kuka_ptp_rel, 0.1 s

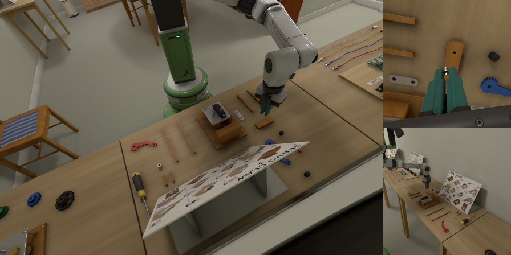R joints -85 70 96 79 -71 -80 54, 720 333 78, 0 0 -100, 78 63 1, 8. Torso joints 499. Base. Camera 1143 68 648, -58 -6 -81, 11 98 -15

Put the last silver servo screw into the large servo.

PTP_REL {A1 -0.95, A2 0.74, A3 1.31, A4 3.82, A5 -0.28, A6 -0.05, A7 5.77}
GRIP(0.0)
